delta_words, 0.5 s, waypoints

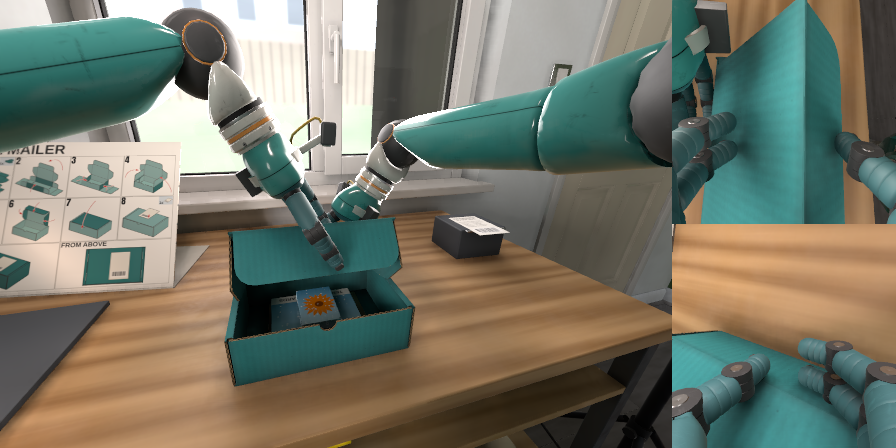R -24 221 414, -53 85 0, 76 47 44, 20, tips 0 -19 145, 12 18 146, -12 18 147. L -13 141 311, 48 87 13, 23 2 -97, 71, tips 0 46 145, 12 -42 147, -12 -43 147. Base. Head 0 20. Camera 1071, 0 35 94, 100 0 0

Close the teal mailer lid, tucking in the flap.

R right 0 tipaway 0t500500500i500499500m500500500 L left 1 down 26 away 6 tipaway 2 tipleft 1 close 3t500497501i500500500m500500500 B500500500
